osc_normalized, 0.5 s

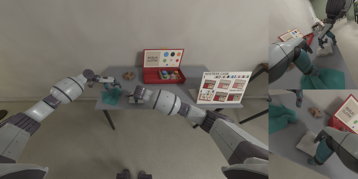R 624 -20 37, -5 -1 -100, 100 0 -5, 49, tips 21 10 153, 21 105 154, 8 54 93. L 687 177 117, -3 -34 -94, -33 89 -32, 53, tips 22 -8 153, 22 -108 155, 9 -54 93. Base. Head 0 48. Camera 126 0 733, 67 0 -74, 0 -100 0

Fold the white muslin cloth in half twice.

[0.002, -0.001, -0.067, 0.000, 0.000, 0.000, 0.17, 0.000, 0.000, 0.000, 0.000, 0.000, 0.000, 0.000, 0.000, 0.000, 0.000, 0.000, 0.000, 0.000, 0.000, 0.000, 0.11, 0.000, 0.000, 0.000, 0.000, 0.000, 0.000, 0.000, 0.000, 0.000, 0.000, 0.000, 0.000, 0.000, 0.000]
